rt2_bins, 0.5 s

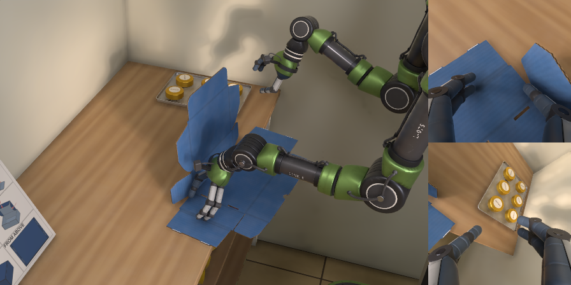R 561 -340 155, 66 -25 -71, 41 -68 61, 60, tips 0 -39 145, 12 38 146, -12 38 147. L 602 166 22, 38 35 -85, 61 -79 -5, 81, tips 0 50 145, 12 -48 147, -12 -49 146. Base. Camera 230 1301 1094, 23 -78 -59, -95 -31 4

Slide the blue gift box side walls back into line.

0 128 128 128 128 128 128 133 128 128 128 128 128 128 128 128 128 128 132 128 129 128 146 104 128 128 128 128 128 128 128 137 129 128 128 128
